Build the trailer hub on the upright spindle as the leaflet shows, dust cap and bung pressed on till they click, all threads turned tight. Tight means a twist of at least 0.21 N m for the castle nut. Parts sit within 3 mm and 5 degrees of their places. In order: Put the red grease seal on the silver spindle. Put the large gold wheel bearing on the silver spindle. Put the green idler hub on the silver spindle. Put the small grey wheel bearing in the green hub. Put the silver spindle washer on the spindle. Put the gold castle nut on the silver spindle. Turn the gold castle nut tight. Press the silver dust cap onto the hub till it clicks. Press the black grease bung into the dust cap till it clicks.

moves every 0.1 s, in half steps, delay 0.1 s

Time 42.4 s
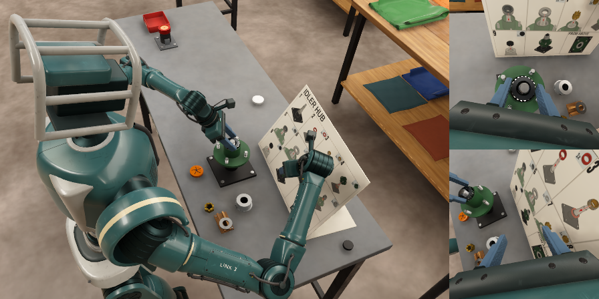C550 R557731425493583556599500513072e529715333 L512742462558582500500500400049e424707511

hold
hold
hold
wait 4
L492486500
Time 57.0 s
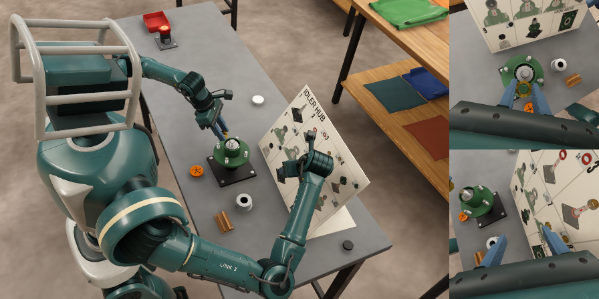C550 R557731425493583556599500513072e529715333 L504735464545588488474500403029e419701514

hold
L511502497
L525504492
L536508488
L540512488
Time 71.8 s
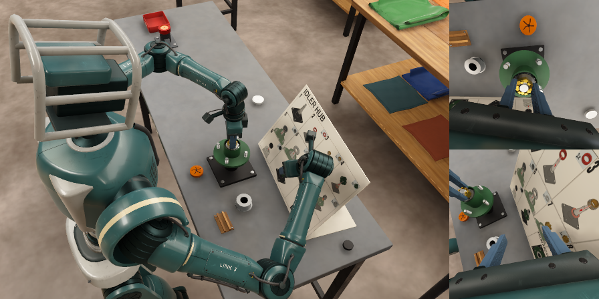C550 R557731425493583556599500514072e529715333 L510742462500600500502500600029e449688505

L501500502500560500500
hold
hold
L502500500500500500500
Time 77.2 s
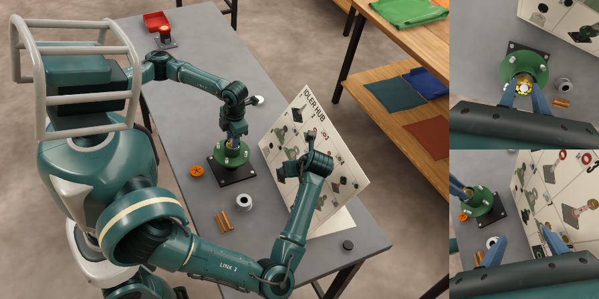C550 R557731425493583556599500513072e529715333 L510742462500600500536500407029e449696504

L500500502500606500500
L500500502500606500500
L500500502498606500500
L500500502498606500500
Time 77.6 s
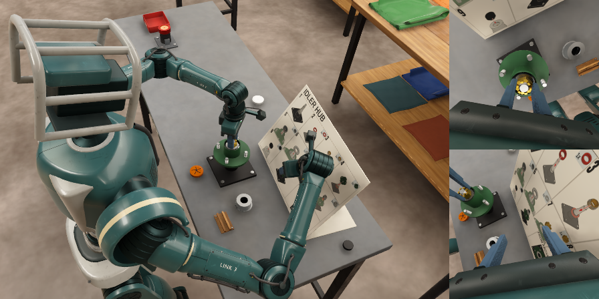C550 R557731425493583556599500513072e529715333 L510742462500600500458500409029e449693504

L500500502500604500500
L500500502500604500500
L499500504500606500500
L499500504500608500500
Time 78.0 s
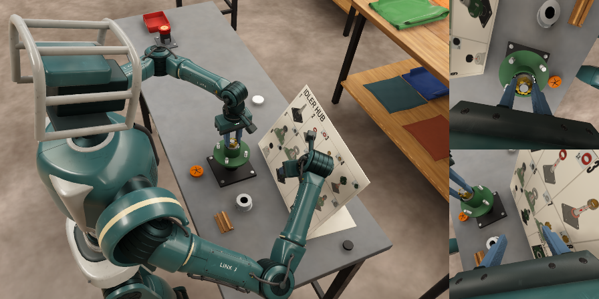C550 R557731425493583556599500514072e529715333 L510742462500600500405500468029e449691504

L501500504500604500500
L501500504500606500500
L501500504500604500500
L501500504500606500500
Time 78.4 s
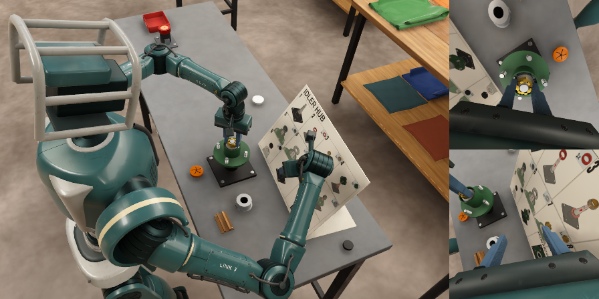C550 R557731425493583556599500514072e529715333 L510742462500600500411500546029e449690505

L501500502500606500500
L501500502500604500500
L501500502500604500500
L501500502500606500500
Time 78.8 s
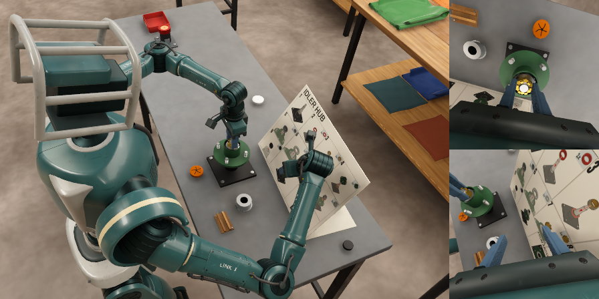C550 R557731425493583556599500514072e529715333 L510742462500600500471500596029e449688505

L501500502500604500500
L501500502500582500500
L502500500500540500500
hold
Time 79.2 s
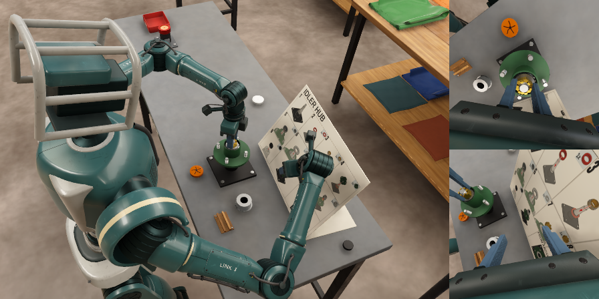C550 R557731425493583556599500513072e529715333 L510742462500600500536500593029e449687505

hold
L502500500500500500514
hold
hold
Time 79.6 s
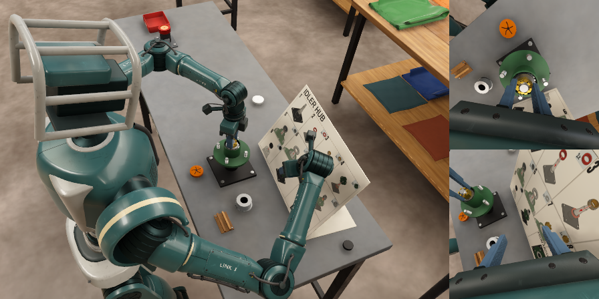C550 R557731425493583556599500514072e529715333 L510742462500600500538500593034e449687505

hold
L500498500500492500500
L500500500500454500500
L500500500500414500500
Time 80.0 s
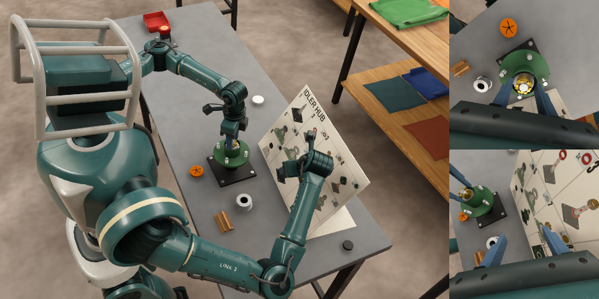C550 R557731425493583556599500513072e529715333 L510742462500600500531500595043e449687505

L500500500500400500500
L500500500500396500500
L500500500500394500500
L500500500500396500500
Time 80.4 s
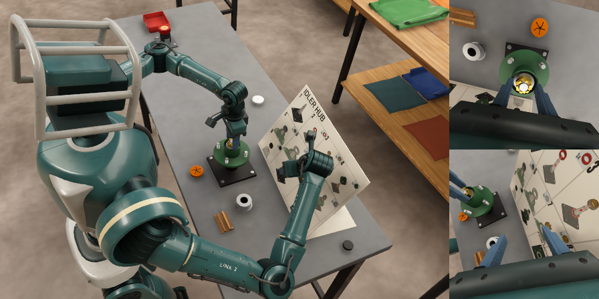C550 R557731425493583556599500513072e529715333 L510742462500600500456500590043e449688505

L500500500500394500500
L500500500500394500500
L500500500500394500500
L500500500500394500500
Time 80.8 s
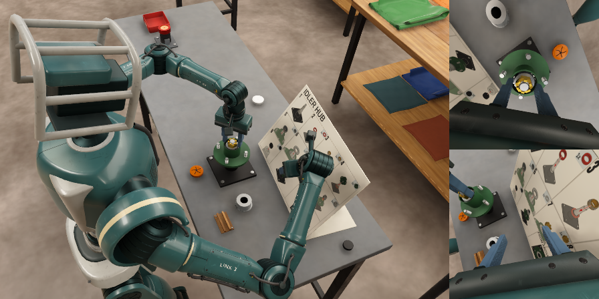C550 R557731425493583556599500513072e529715333 L510742462500600500405500531043e449690505

L500500500500394500500
L500500500500396500500e500502500
L500500500500396500500
L500500500500396500500
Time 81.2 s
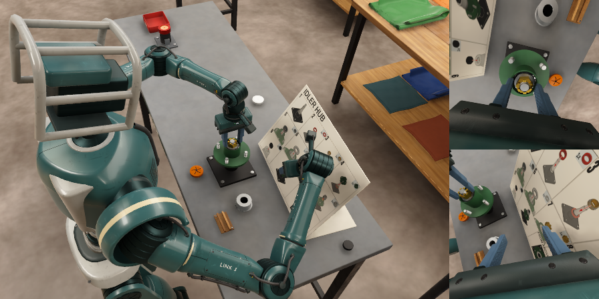C550 R557731425493583556599500513072e529715333 L510742462500600500412500453043e449691505

L500500500500394500500
L500500500500396500500
L500500500500396500500
L500500498500394500500
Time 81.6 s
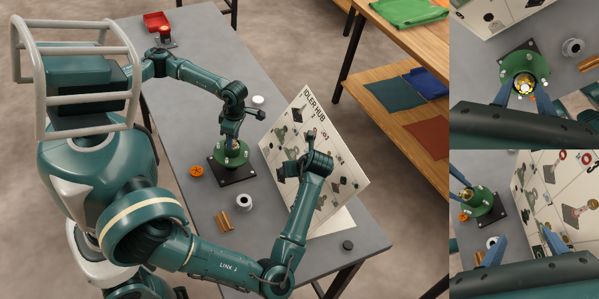C550 R557731425493583556599500514072e529715333 L510742462500600500473500404043e449693504

L500500498500394500500
L500500500500396500500
L500500500500396500500
L500500500500396500500
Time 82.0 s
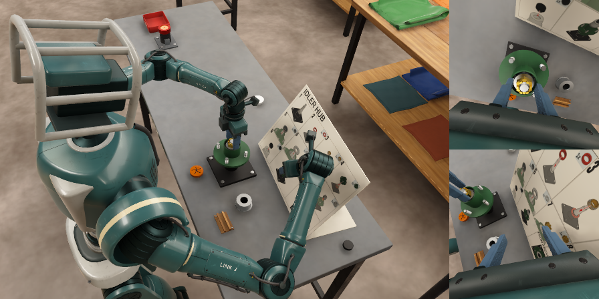C550 R557731425493583556599500514072e529715333 L510742462500600500551500414043e449696504

L500500500500394502500
L500500500500394502500
L500500500502394500500
L500500500502402500500
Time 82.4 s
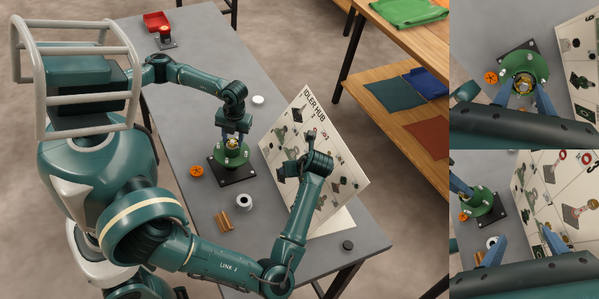C550 R557731425493583556599500513072e529715333 L510742462500600500597500478043e449698503

L502500500500440500500
hold
L500502500500498500500
hold
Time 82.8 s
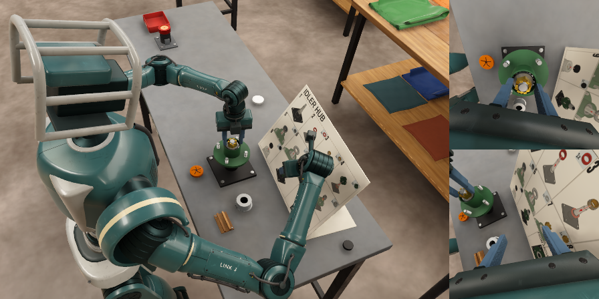C550 R557731425493583556599500514072e529715333 L511742462500600500599500514043e449700502

L498500500500500500460
L498500500500500500460
L500500500500500500460
L500500500500500500465
hold
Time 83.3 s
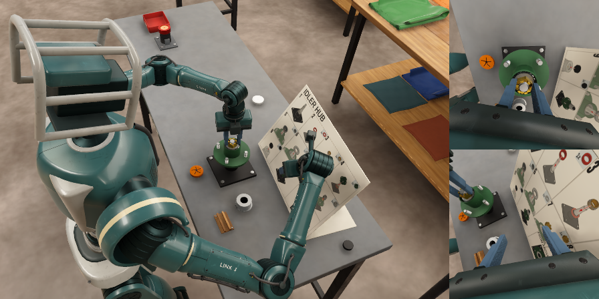C550 R557731425493583556599500514072e529715333 L510742462500600500599500514030e449700502

hold
L502500500500508500500
L502500500500544500500
L502500500500584500500
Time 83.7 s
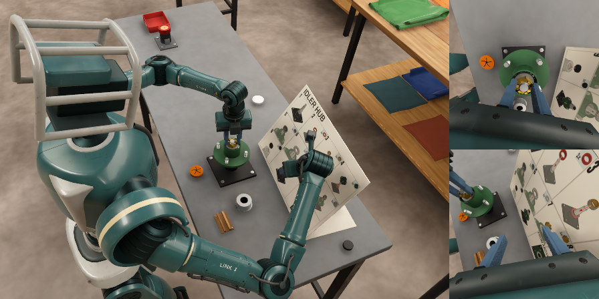C550 R557731425493583556599500514072e529715333 L510742462500600500599500512029e449700502

L502500500500602500500
L502500500500604500500
L502500500500604500500
L501500502500606500500
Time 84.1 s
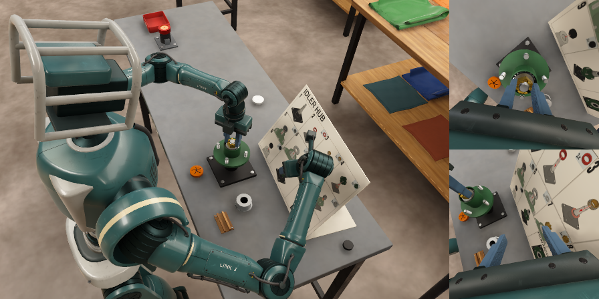C550 R557731425493583556599500514072e529715333 L510742462500600500583500444029e449697503

L501500502500606500500
L500500502500606500500
L500500502500604500500
L500500502500604500500
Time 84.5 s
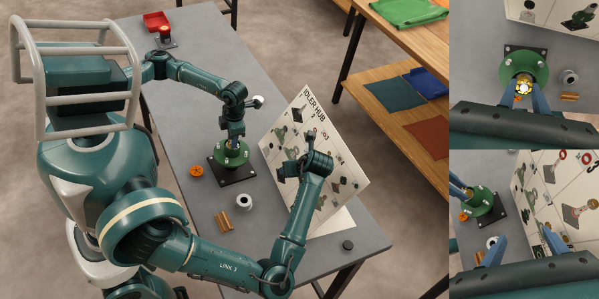C550 R557731425493583556599500513072e529715333 L510742462500600500517500401029e449695504

L500500502500606500500
L500500502500606500500
L500500502500606500500
L500500502500606500500
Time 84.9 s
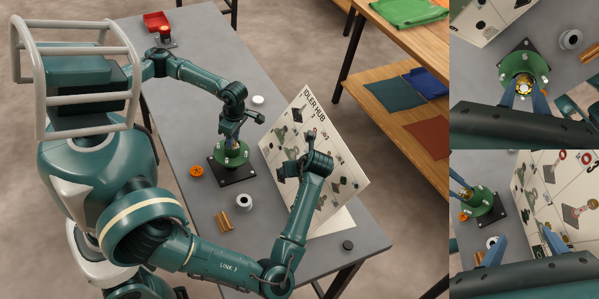C550 R557731425493583556599500513072e529715333 L510742462500600500441500420029e449693504

L501500502500606500500
L501500502500604500500
L501500502500604500500
L501500502500604500500
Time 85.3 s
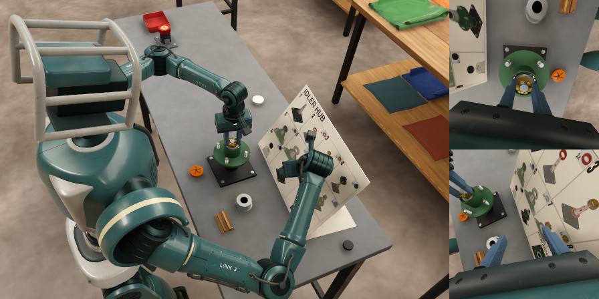C550 R557731425493583556599500514072e529715333 L510742462500600500401500487029e449691505

L501500502500606500500
L501500502500606500500
L501498502500604500500
L501498502500604500500
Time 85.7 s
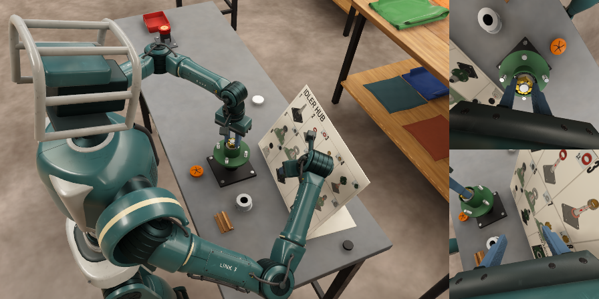C550 R557731425493583556599500514072e529715333 L510742462500600500422500563029e449689505

L501498502500606500500
L501498502500606500500
L501498502500606500500
L501498502500598500500
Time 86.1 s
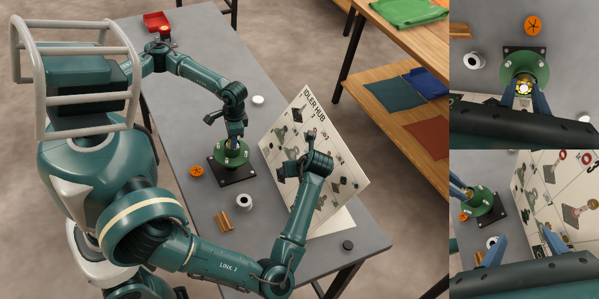C550 R557731425493583556599500513072e529715333 L510742462500600500491500600029e449688505

L501498502500562500500
hold
hold
hold
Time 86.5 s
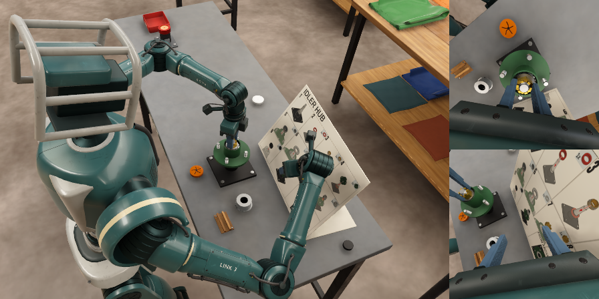C550 R557731425493583556599500513072e529715333 L510742462500600500538500593029e449687505

L501498502500500500514
hold
L500500500
hold
